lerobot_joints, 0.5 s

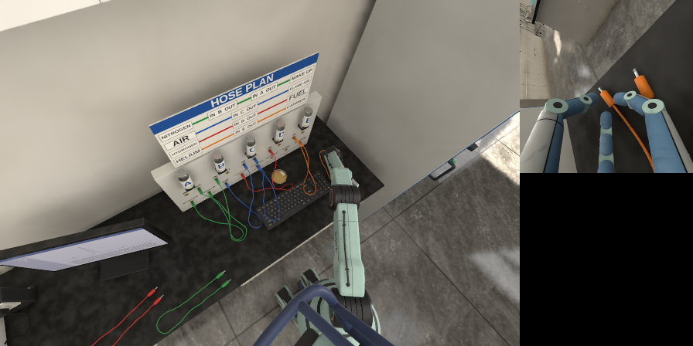R joints 37 68 51 -33 87 -44, 328 -467 39, -72 -22 -66, 63 20 -75, 27, tips 0 -22 146, 19 11 146, -19 10 146. Torso joints 268. Base. Camera 168 242 1216, 39 -26 -89, -53 -85 1
{"j1.pos": 36.9, "j2.pos": 68.2, "j3.pos": 50.5, "j4.pos": -33.3, "j5.pos": 87.1, "j6.pos": -43.7, "grip.pos": 19, "thumb_x.pos": 0.0, "thumb_y.pos": -21.6, "thumb_z.pos": 146.2, "index_x.pos": 18.7, "index_y.pos": 10.5, "index_z.pos": 146.4, "middle_x.pos": -18.5, "middle_y.pos": 10.5, "middle_z.pos": 146.2, "t1.pos": 268.0, "forward.pos": 0.0, "left.pos": 0.0, "turn_left.pos": 0.0}

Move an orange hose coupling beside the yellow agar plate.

{"j1.pos": 38.9, "j2.pos": 71.4, "j3.pos": 47.5, "j4.pos": -32.0, "j5.pos": 86.9, "j6.pos": -43.5, "grip.pos": 19, "thumb_x.pos": 0.0, "thumb_y.pos": -20.2, "thumb_z.pos": 146.2, "index_x.pos": 17.7, "index_y.pos": 10.1, "index_z.pos": 146.4, "middle_x.pos": -17.9, "middle_y.pos": 10.0, "middle_z.pos": 146.5, "t1.pos": 268.0, "forward.pos": 0.1, "left.pos": 0.0, "turn_left.pos": 0.0}
